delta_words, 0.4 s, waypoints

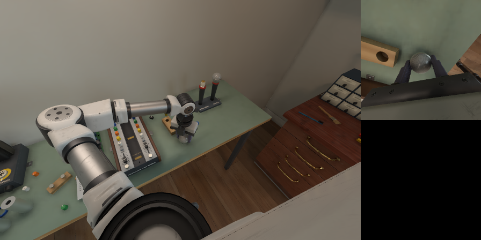R 17 589 401, 0 100 0, 91 0 -42, 49. Camera 1417, 0 75 66, 100 0 0

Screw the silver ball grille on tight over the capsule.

R right 9 up 51 away 22 ccw 21 close 6
